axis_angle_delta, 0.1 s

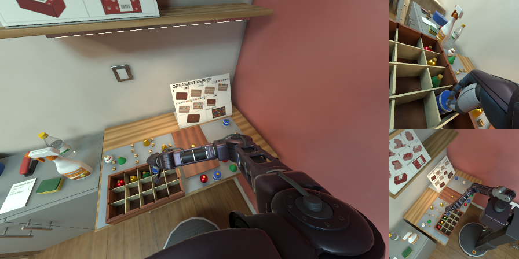R 445 64 82, 5 5 -100, 76 64 7, 2, tips 13 29 104, 13 50 105, 6 36 58, -9 34 51, -18 34 46. Base. Head -20 50. Camera 123 -28 705, 60 -22 -77, -34 -94 0

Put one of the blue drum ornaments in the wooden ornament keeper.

position: 0.0 0.0 -1.3; rotation: 0.23 -0.73 -0.64 0.1; gripper: 0.0; thumb: 0.1 0.5 -0.1; index: 0.1 -0.5 -0.1; middle: 0.0 0.0 0.0; ring: 0.0 0.0 0.0; little: 0.0 0.0 0.1
base: 0.0 0.0 0.0
